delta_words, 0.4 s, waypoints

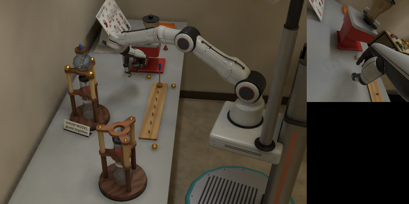R -122 1145 1866, 0 100 0, 68 0 73, 22, tips 21 36 177, 21 97 178, 9 62 105, -14 57 94, -31 55 85. Base. Camera 1244, 0 59 81, 100 1 0

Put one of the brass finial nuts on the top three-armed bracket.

R right 63 down 38 away 65 tipaway 4 cw 25 tipleft 3 open 1t500499500i500500500m500500500r500500500l500500500 B500500500
